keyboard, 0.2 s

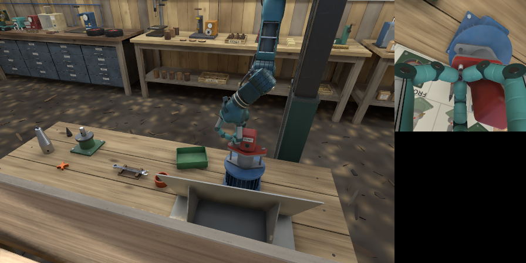R 124 480 647, 0 100 0, 96 0 -28, 7, tips 0 -12 135, 10 6 136, -10 6 136. Base. Camera 692, -1 56 83, 100 1 0

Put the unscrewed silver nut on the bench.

> d1 r3 x7 index 0 0 1
